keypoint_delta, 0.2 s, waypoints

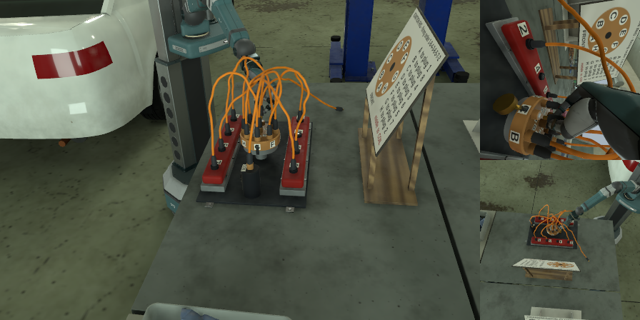R 25 651 1299, -29 68 -67, 90 -4 -43, 2, tips 17 34 124, 16 59 125, 7 45 63. Base. Camera 1660, -4 55 84, 100 7 0

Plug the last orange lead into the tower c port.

R501494491506518517497518519t505530486i505470485m500500500 B500500500
